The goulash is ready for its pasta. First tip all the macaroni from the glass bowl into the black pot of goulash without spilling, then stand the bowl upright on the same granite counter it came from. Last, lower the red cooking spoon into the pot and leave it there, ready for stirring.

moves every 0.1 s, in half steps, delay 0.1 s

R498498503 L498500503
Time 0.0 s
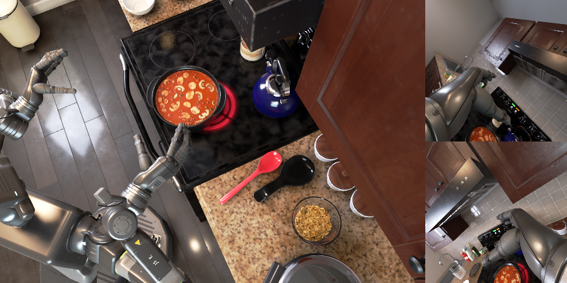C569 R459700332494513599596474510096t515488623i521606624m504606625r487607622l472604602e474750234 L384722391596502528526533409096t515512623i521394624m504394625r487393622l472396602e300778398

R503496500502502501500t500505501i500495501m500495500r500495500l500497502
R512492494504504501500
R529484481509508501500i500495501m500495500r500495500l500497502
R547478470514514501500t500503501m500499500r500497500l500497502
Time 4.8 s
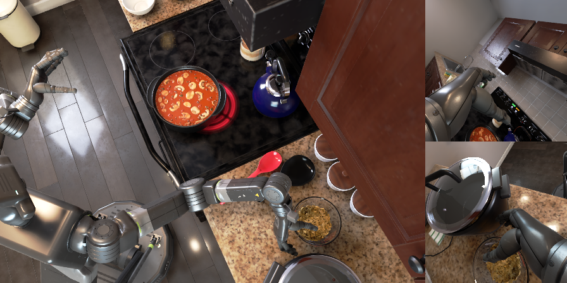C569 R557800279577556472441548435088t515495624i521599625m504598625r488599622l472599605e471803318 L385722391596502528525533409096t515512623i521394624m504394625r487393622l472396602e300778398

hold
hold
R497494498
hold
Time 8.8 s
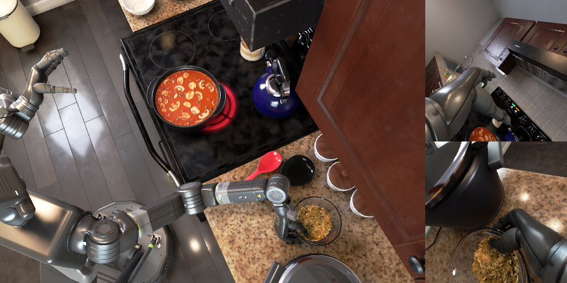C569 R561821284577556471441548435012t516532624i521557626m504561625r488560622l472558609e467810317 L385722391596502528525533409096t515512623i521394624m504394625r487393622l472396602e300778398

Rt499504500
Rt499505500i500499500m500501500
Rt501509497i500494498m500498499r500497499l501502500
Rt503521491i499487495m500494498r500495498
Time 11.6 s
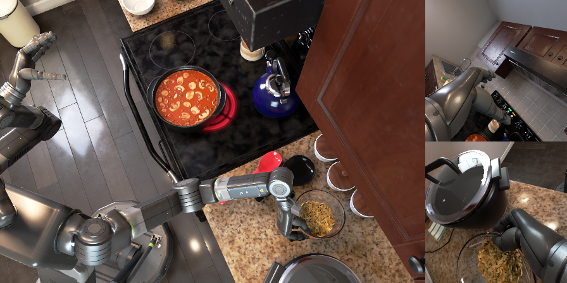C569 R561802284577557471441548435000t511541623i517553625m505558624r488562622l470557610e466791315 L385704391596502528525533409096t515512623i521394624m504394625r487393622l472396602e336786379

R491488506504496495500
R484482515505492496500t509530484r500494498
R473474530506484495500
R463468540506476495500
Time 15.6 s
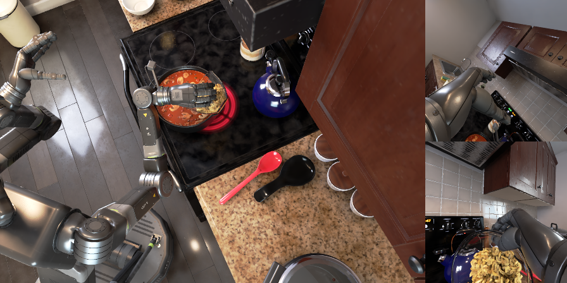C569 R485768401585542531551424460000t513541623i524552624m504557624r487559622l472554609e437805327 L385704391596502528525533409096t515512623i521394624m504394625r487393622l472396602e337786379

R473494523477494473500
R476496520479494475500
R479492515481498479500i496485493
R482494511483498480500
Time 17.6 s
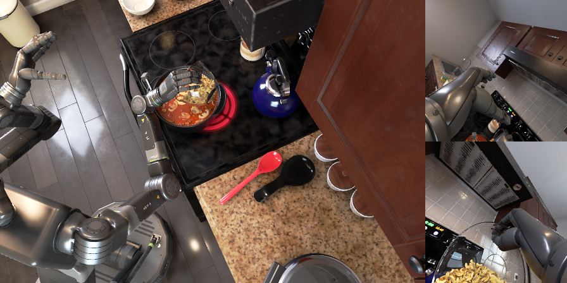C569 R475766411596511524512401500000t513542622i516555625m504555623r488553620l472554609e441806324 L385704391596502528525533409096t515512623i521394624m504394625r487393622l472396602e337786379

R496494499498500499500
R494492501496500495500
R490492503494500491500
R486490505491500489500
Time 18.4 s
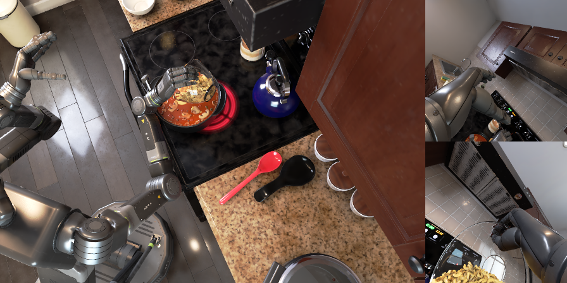C569 R472765414597502524499401510000t513542622i516556625m504555623r488553620l472554609e443806323 L385704391596502528525533409096t515512623i521394624m504394625r487393622l472396602e337786379

R484490508487498483500
R483492510487498483500
R483490510486498482500t506528485i503479490m501499500
R481490509484498481500
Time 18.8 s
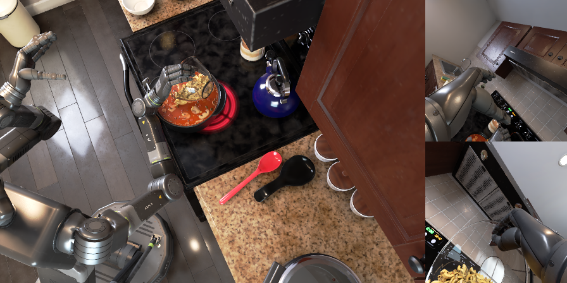C569 R469764416596493526488403519000t514542622i518556625m504555623r488553620l472554609e445805322 L385704391596502528525533409096t515512623i521394624m504394625r487393622l472396602e337786379

R477488511484498478500
R473490513483496475500t503527486i499477489
R472490514480496473500
R474490516478496472500
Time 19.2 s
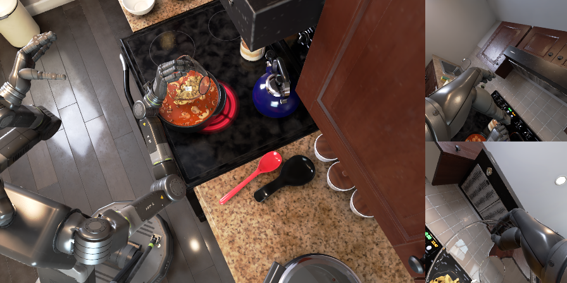C569 R464762419594482529473409530000t515543622i521556626m505555624r488553620l472554609e448804321 L385704391596502528525533409096t515512623i521394624m504394625r487393622l472396602e337786379

R474490516480498470500
R472492514481498471500
R471494516480496473500
R471494516480496473500
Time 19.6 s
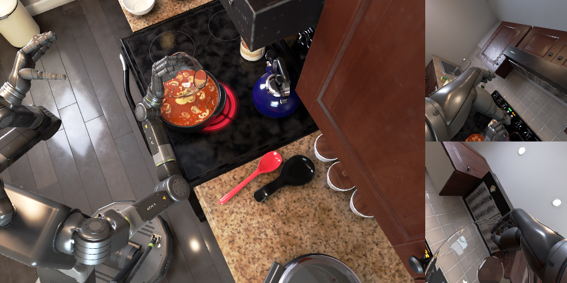C569 R459761423589469534456420541000t515543622i520556626m505555624r488553620l472554609e451802320 L385704391596502528525533409096t515512623i521394624m504394625r487393622l472396602e337786379

R476494512482496474500
R481494509487498481500t501527486m499500500
R489494505492498487500
R492496501
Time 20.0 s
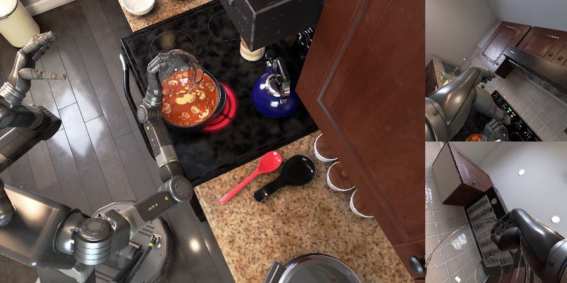C569 R455760425583461539445431547000t515543622i520557626m504555624r488553620l472554609e454801319 L385704391596502528525533409096t515512623i521394624m504394625r487393622l472396602e337786379

Rt502526487i499478490m500496498
R497496498498500499500
Rt501526486i499477489
hold
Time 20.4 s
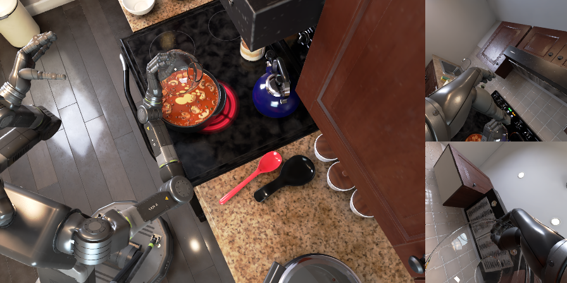C569 R455761425583460539445432548000t516543622i522557626m504553623r488553620l472554609e454801319 L385704391596502528525533409096t515512623i521394624m504394625r487393622l472396602e337786379

hold
Rm500499499
hold
Rt499526486i500476488
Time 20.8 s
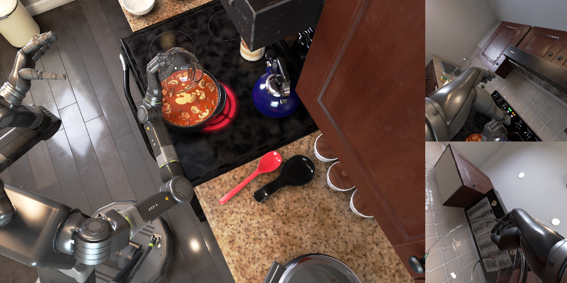C569 R455761425583460539445432548000t516543622i519557626m504553623r488553620l472554609e454801319 L385704391596502528525533409096t515512623i521394624m504394625r487393622l472396602e337786379

hold
hold
R498494499502500501500
R500494497504500505500
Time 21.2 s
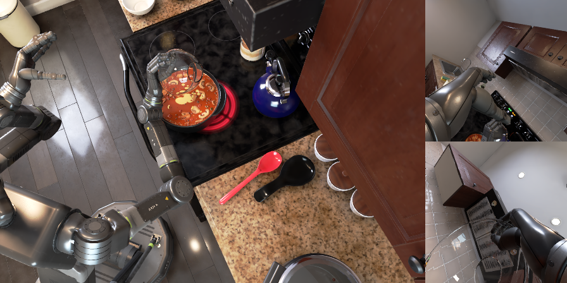C569 R455761425583461539445431547000t516543622i521557626m504554623r488553620l472554609e454801319 L385704391596502528525533409096t515512623i521394624m504394625r487393622l472396602e337786379

R501492496509500511500t498525487
R502492494513500517500
R503490492517502525500
R506490492520502530500
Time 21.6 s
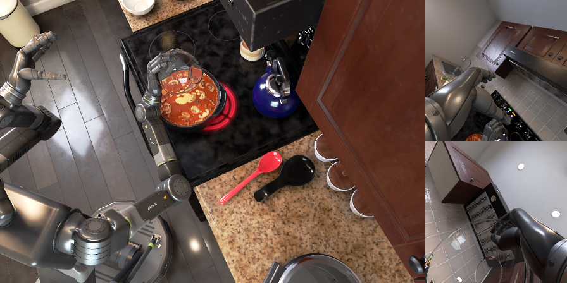C569 R456760424588468536454421541000t515543622i521557626m504554623r488553620l472554609e450802321 L385704391596502528525533409096t515512623i521394624m504394625r487393622l472396602e337786379

R509490491524504532500
R513490489524508532500e467498528
R517488483524510532500
R525488476523512529500
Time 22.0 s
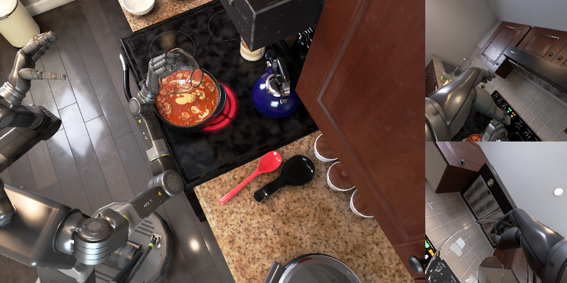C569 R460760422595483528475407528000t515543622i521557626m504554623r488553620l472554609e444803326 L385704392596502528525533409096t515512623i521394624m504394625r487393622l472396602e337786379

R533488465523516529500
R540488455524516528500
R547486445526516529500
R555486438527518527500
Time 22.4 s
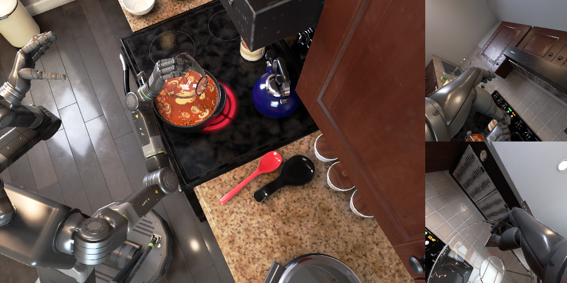C569 R468759414599499516497401513000t514543622i521556625m504555623r487553620l472554609e440804327 L385704392596502528525533409096t515512623i521394624m504394625r487393622l472396602e337786379

R557484435528518526500t499525487i498476488
R557484432527518524500
R558484431528516523500
R556484430530516524500
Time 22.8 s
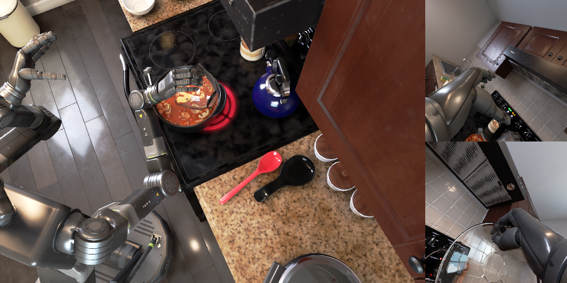C569 R480757400599514506514401493000t513542622i522554625m504555624r487555620l472554609e441804326 L385703391596502528525533409096t515512623i521394624m504394625r487393622l472396602e337786379

R557486428531518522500
R556486427531518522500i498480489m501496498r501497499
R556486427532518521500
R556486427533518519500e518492496
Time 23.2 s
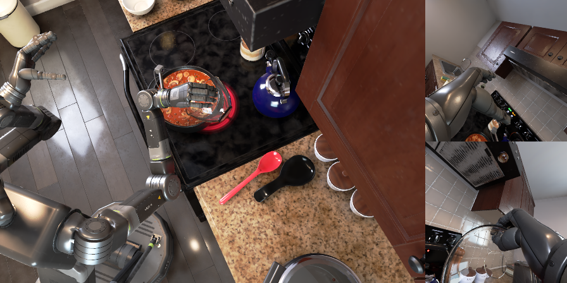C569 R491756386596529500527409470000t511541622i520553624m504555623r487556621l472554609e443805325 L385704391596502528525533409096t515512623i521394624m504394625r487393622l472396602e337786379

R557488425533518519500i499481491m500496499r501495498
R558490424533516519500
R555490424534516518500e497500500
R554492423533518516500e492500504
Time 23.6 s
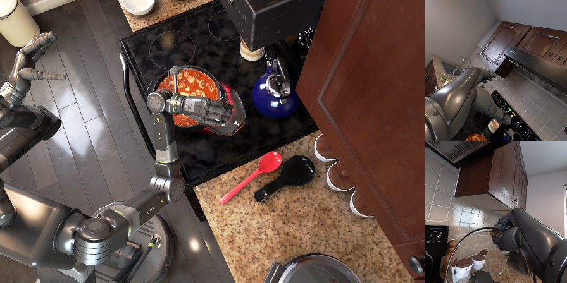C569 R502755373592540497533420449000t511541623i521552624m504555624r488556621l472554609e446804323 L385704391596502528525533409096t515512623i521394624m504394625r487393622l472396602e337786379

R554494423533518516500t503528486i499483491e491498509
R554496423534518515500e493496510
R555498421535518516500e497492510
R553500420535520513500t505529485i500485492
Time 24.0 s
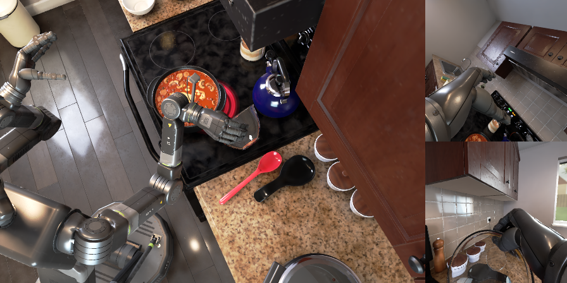C569 R515756356586552498533441426000t510540623i519551624m504555624r488556621l472554609e444803325 L385703391596502528525533409096t515512623i521394624m504394625r487393622l472396602e337786379

R553502420535520513500
R552504419535520513500e511484508
R551508421536520512500e503482517
R549510419536522509500e507480515
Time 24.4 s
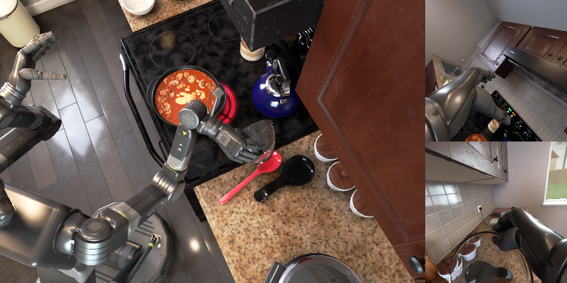C569 R526758340580559500527464411000t510540623i522550623m504555624r488557621l472554609e446801326 L385704391596502528525533409096t515512623i521394624m504394625r487393622l472396602e337786379

R547516423534522508500t507530485i498485492r501492497e518482503
R547522423534522508500
R545532424535522506500
R544538423535524506500t508530485i499487493r501492496
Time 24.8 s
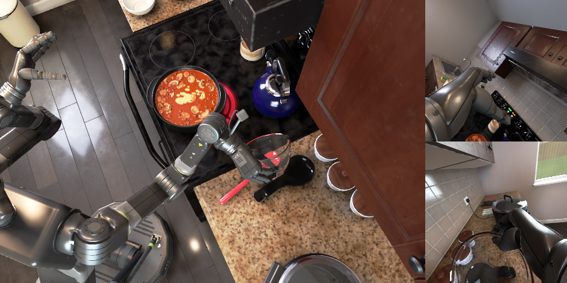C569 R536764325578563502513487402000t510540623i520550623m504556624r488558622l472554609e450798325 L385703391596502528525533409096t515512623i521394624m504394625r487393622l472396602e336786379

R540544428535524503500
R540548428535526503500
R538550431535526503500
R537552433532528504500
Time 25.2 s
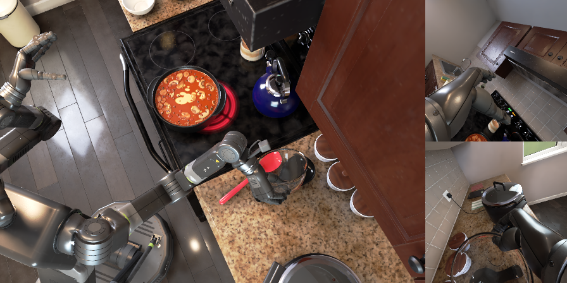C569 R545775311577564504497510401000t510540623i521550623m504556624r488558621l472554609e454797323 L385704391596502528525533409096t515512623i521394624m504394625r487393622l472396602e336786379

R536554434533528502500
R533556438532530501500t509530485i499487494r500492497
R535556439530530500500
R535558442528532498500
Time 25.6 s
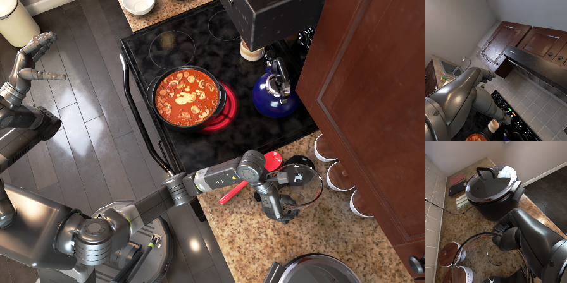C569 R552787298577564501477530408000t510540623i519551624m504556624r487558621l472554609e458796320 L385704391596502528525533409096t515512623i521394624m504394625r487393622l472396602e336786379

R533560445527534497500t510530485i501488495r501492496
R532562446525534496500
R526562454522536497500
R519560467520536497500t510530485i498486493m500494497r501493497
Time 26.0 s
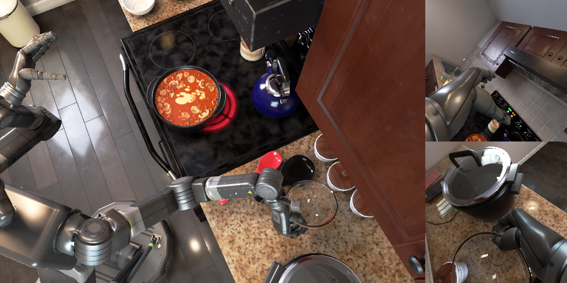C569 R559799288578563495460543419000t511540623i522550624m504557625r488558621l472554609e461794317 L385704391596502528525533409096t515512623i521394624m504394625r487393622l472396602e336786379

R506558482515536496500
R498556493512534497500i496485492
R492552501510528497500t510530484i494484490
R490546503508522499500
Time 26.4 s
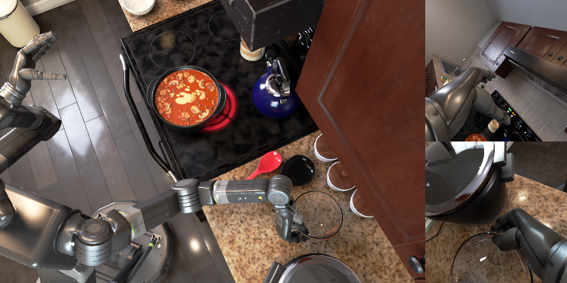C569 R561813285575563481441551437000t510540623i523549623m504557624r488559621l472554609e465792315 L385704391596502528525533409096t515512623i521394624m504394625r487393622l472396602e336786379

R492538501506512499500t512530484i497487492r501492496
R493530500t513531484i499490495m501493497
R496520499
R496512502t513530485r500494498
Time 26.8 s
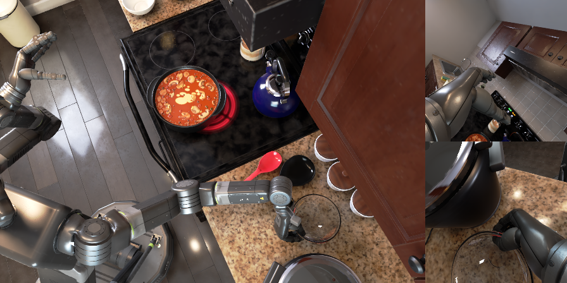C569 R560820285575563478438552441000t510541622i520551624m505556624r488557619l472554609e464794314 L385703391596502528525533409096t515512623i521394624m504394625r487393622l472396602e336786379

hold
hold
hold
hold
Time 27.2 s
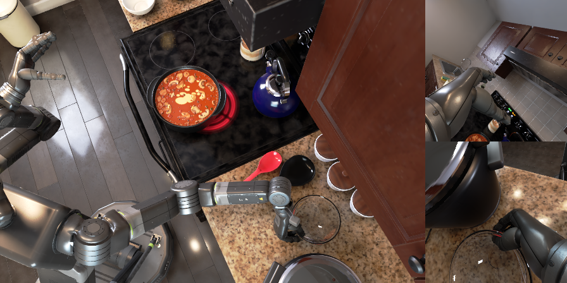C569 R560820285575563478438553441000t511541623i520552624m505556624r487557620l472554609e464794314 L385703391596502528525533409096t515512623i521394624m504394625r487393622l472396602e336786379

hold
hold
R497496500500500500500
hold
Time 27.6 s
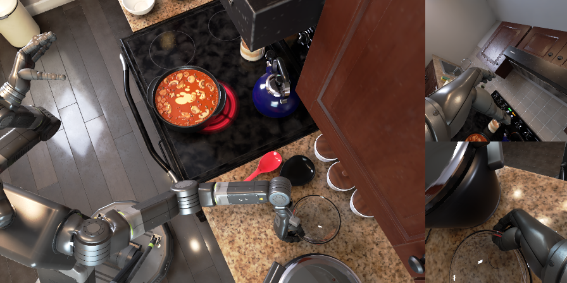C569 R560820285575563478438553441000t511541623i520552624m505556624r487557620l472554609e464794314 L385703391596502528525533409096t515512623i521394624m504394625r487393622l472396602e336786379

Rt513530484
R498498499501500498500
R496494499
hold
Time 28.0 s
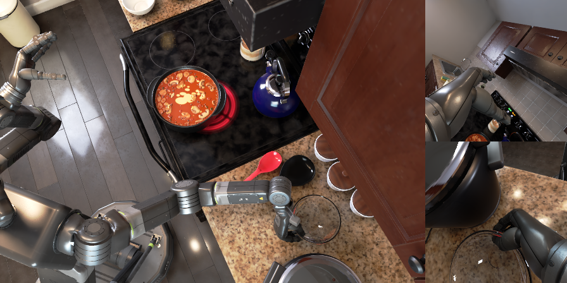C569 R560820285575562478438553441000t511541623i520552624m505556624r487557620l472554609e464794314 L385703391596502528525533409096t515512623i521394624m504394625r487393622l472396602e336786379

R497494498500500500500
hold
hold
R496494499
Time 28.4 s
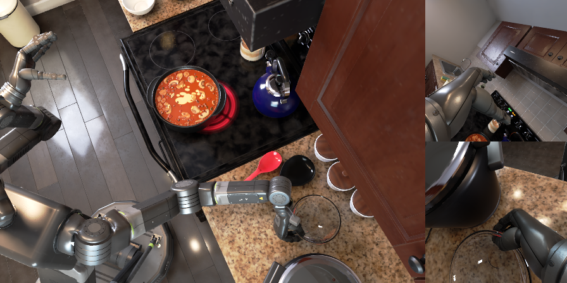C569 R560820285575563477438552441000t511541623i520552624m505556624r487557620l472554609e464794314 L385704391596502528525533409096t515512623i521394624m504394625r487393622l472396602e336786379

Rt514530484
hold
hold
R497496498t510521491i500492497m500496498r501496498
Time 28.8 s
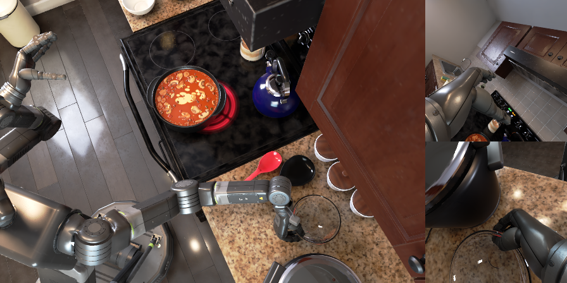C569 R559820285575563477438552441000t511541623i520552624m505556624r487557620l472554609e464794314 L385703391596502528525533409096t515512623i521394624m504394625r487393622l472396602e336786379

Rt502505498i500498499m500499499r500499500
Rt500499500i500501500m500501500r500501500l500501500
Rt500499500i500501500m500501500r500502500l500502500
Rt501499500i500502500m500502500r500502500l500503500
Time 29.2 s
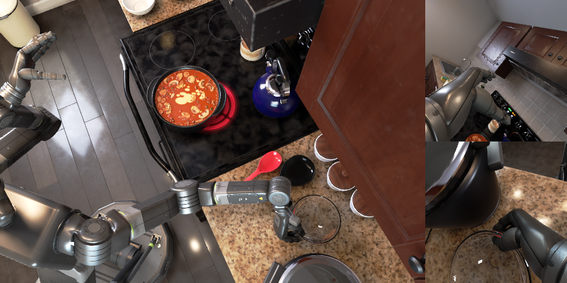C569 R559820285575563477438552441002t510539623i520553624m505557624r487558620l472555608e464794314 L385703391596502528525533409096t515512623i521394624m504394625r487393622l472396602e336786379

Rt501498500i500502500m500503500r500503500l500503500
Rt502492500i500509500m500507500r500507501l500509500
Rt503486501i500514501m500513501r500513501l499511501
Rt503483501i501518501m500515501r500515501l500515501
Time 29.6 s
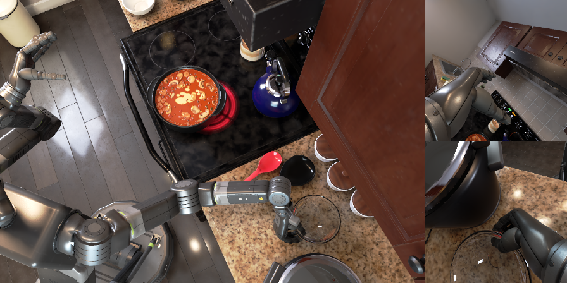C569 R559820285575562478438553441017t512531623i520562625m505565624r488566621l472564609e464794314 L385704391596502528525533409096t515512623i521394624m504394625r487393622l472396602e336786379

Rr500512501l500512501
Rm499505500r500505501l501510500
Rt501497500r500500501
Ri500501500r500499500
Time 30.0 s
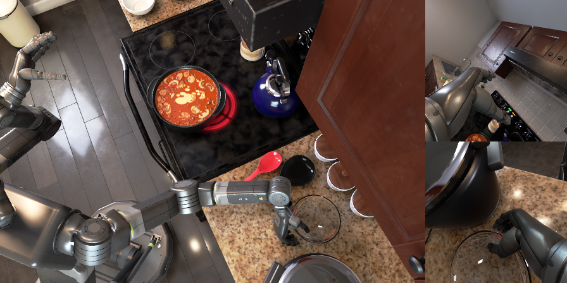C569 R559820285575563478438553441040t514519624i521574625m504575625r488577622l472577610e464794314 L385704391596502528525533409096t515512623i521394624m504394625r487393622l472396602e336786379

hold
hold
hold
hold
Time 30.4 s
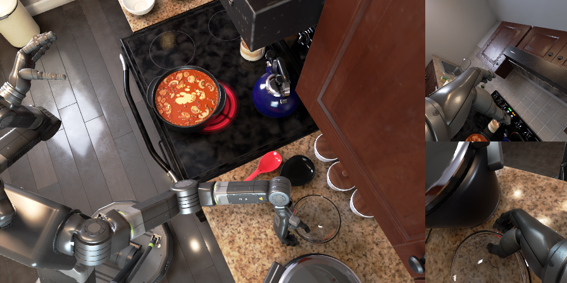C569 R559820285575563478438553441041t515519624i521575625m504575625r488576622l473578609e464794314 L385703391596502528525533409096t515512623i521394624m504394625r487393622l472396602e336786379

hold
hold
hold
hold
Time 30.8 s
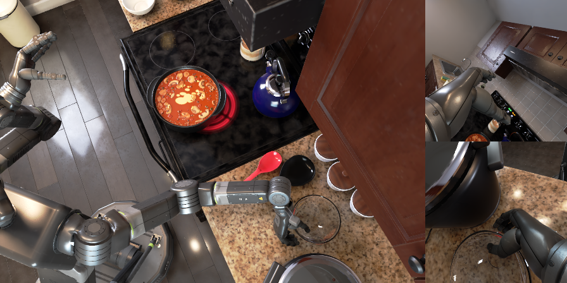C569 R559820285575563478438553441041t515519624i521575625m504575625r488576622l473578609e464794314 L385703391596502528525533409096t515512623i521394624m504394625r487393622l472396602e336786379

hold
hold
hold
hold
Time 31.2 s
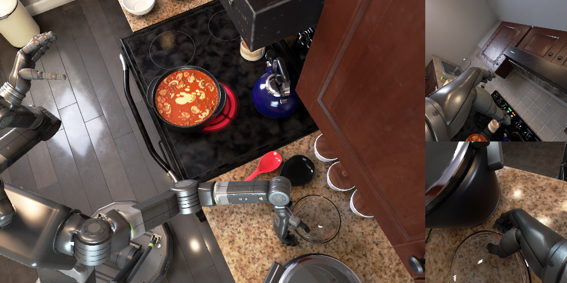C569 R559820285575563478438553441041t515519624i521575625m504575625r488576622l473578609e464794314 L385703391596502528525533409096t515512623i521394624m504394625r487393622l472396602e336786379

hold
hold
hold
hold
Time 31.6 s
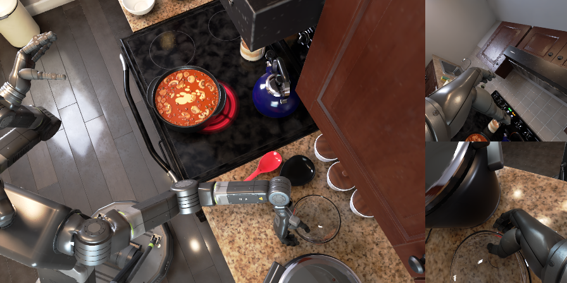C569 R559820285575563478438553441041t515519624i521575625m504575625r488576622l473578609e464794314 L385703391596502528525533409096t515512623i521394624m504394625r487393622l472396602e336786379

hold
hold
hold
R498494499
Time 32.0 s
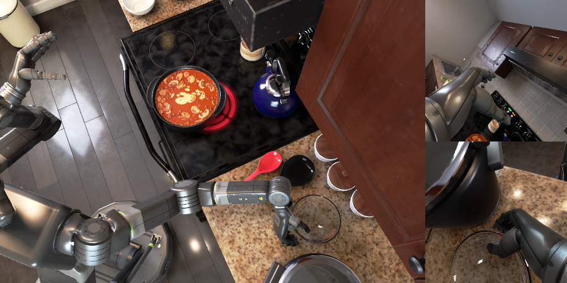C569 R559820285575563478438553441041t515519624i521575625m504575625r488576622l473578609e464794314 L385703391596502528525533409096t515512623i521394624m504394625r487393622l472396602e336786379

R500490497502498501500
R496470495502496501500
R493450492502494501500
R489432492500492500500
